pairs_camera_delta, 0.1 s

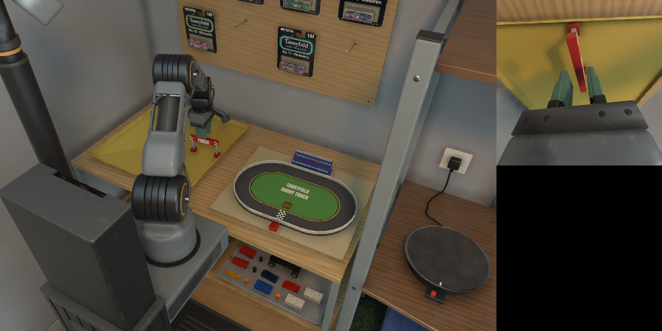R -163 -122 1479, 0 76 65, -35 61 -71, 27. Base. Camera 975, 0 -76 -65

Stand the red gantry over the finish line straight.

position x=+0 y=+5 z=+5 rotation rx=+0.1 ry=+0.3 rz=-0.4 | base forward=+0 left=+0 turn_left=+0.0
